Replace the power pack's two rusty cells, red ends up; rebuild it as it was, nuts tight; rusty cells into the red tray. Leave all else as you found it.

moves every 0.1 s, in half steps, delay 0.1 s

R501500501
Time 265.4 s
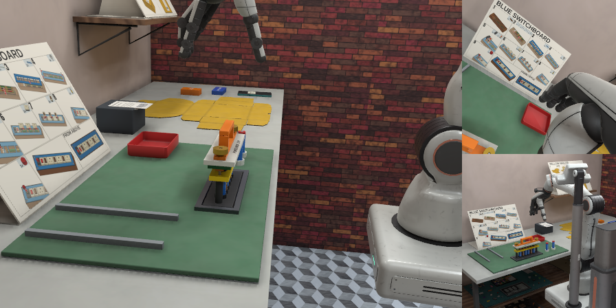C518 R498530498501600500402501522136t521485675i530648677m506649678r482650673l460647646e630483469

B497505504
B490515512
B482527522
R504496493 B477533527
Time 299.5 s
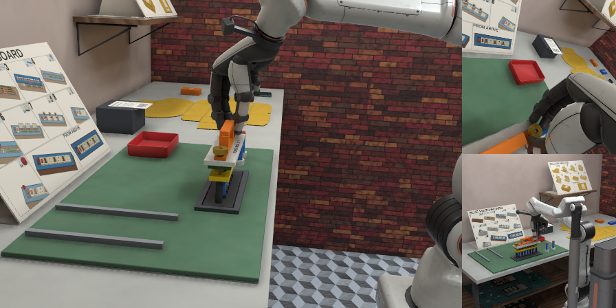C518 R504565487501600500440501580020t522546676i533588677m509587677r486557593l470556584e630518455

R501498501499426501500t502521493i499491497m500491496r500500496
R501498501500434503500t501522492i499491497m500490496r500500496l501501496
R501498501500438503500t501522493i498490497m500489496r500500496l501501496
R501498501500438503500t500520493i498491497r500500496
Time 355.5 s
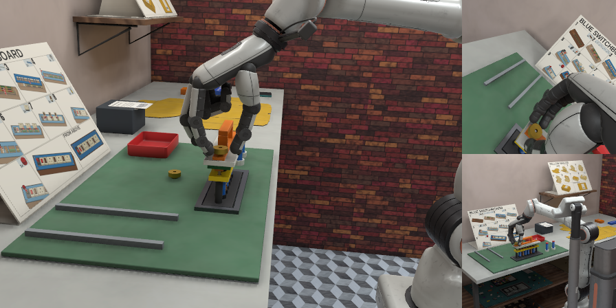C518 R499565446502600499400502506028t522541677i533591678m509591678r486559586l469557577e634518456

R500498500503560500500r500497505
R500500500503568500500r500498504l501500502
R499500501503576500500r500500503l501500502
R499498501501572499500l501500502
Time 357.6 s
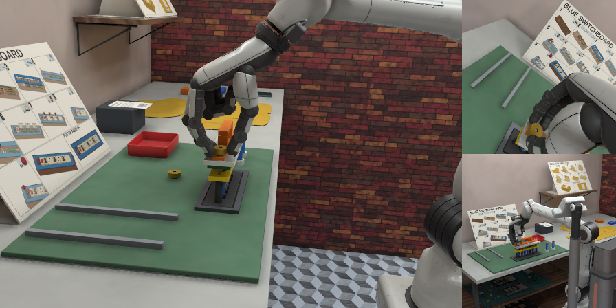C518 R499565446502600501400502501017t522548676i533586677m509587677r486557585l470557577e633518456

R501498501497440503500t501519494i499492498m500491497r500501496l500501497
R499496501499440501500r500501497l500501497
R500496500499438501500r500502498
R500498500499436501500t501517495r499502498l500501498
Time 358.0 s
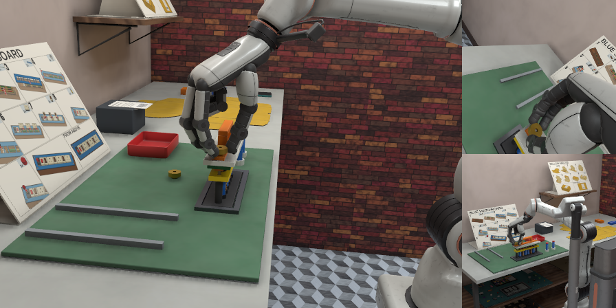C518 R499565447501600501410501456017t522548676i534585677m509587677r486558581l469558573e628518455

R500498500499436499500t501516495i498494498m500493497
R500498500499446499500t501514496r499502499
R500498500499474499500t501513496i499495498m500494497r500502499
Ri499495499m499494498
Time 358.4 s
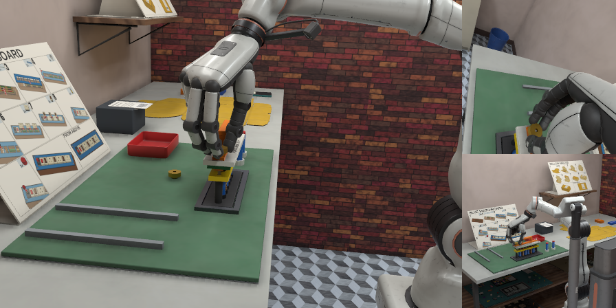C518 R499565447500600501432501427017t522547676i533586677m509586677r486561580l469559572e618518456

R501498499499500499500
Rt500513496
Rm500495498
R503498500500502500500t500507498i500498499m500497499
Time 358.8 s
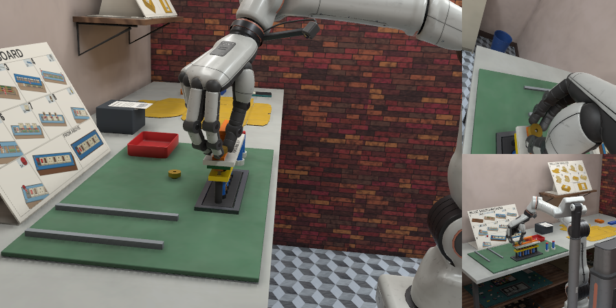C518 R499565447500600500432500426017t522547676i533585678m508586677r486561579l469559572e618518456

R503498500500506500500t500501500i500499500m500499500
R501498499501520499500t500499500i500501500m500501500
R501498499501544499500t500499500i500502500m500502500
R503498500500562500500t501499500i500503500m500502500
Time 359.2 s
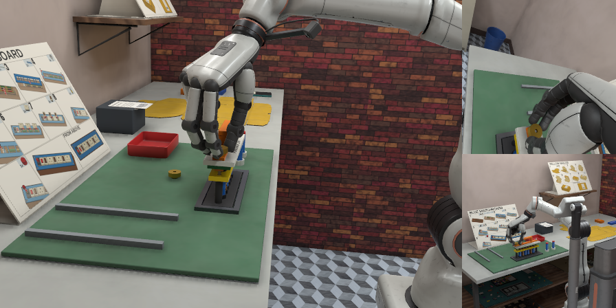C518 R499565446501600500417501444022t521544676i534587678m508588678r486561579l469559572e622518455

R503496500500564503500t501498500i500503500m500503500
R501498501501562501500
R501498501501562501500
R501498499501562501500i500501500m500501500r500499502l500499502
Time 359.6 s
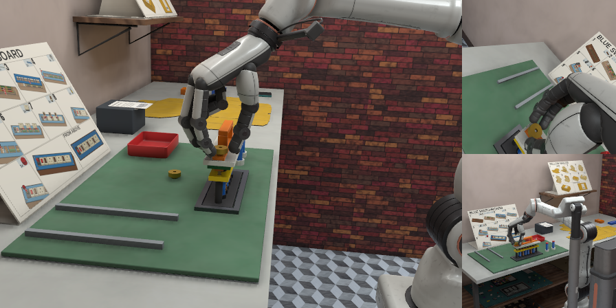C518 R499565447501600500401501483026t522543676i533590678m508590678r486561579l469559572e632518455

R501498499501562501500t500499500i500501500r500497509l501497507
R500498500501562501500i500501500r500498506l501498505
R500500500501562499500t499499500i500501500m501501500r500496506l501498508
R500500500501568499500r500497505
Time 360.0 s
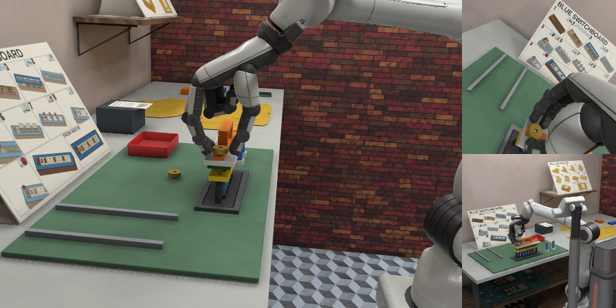C518 R499565446501600499407501536028t522542676i533591678m509591678r486557588l469556580e633518457

R499500501503578500500l501499505
R499498501503572500500r500500503
R499498501501540499500r500501502l500500502
Rr500501502
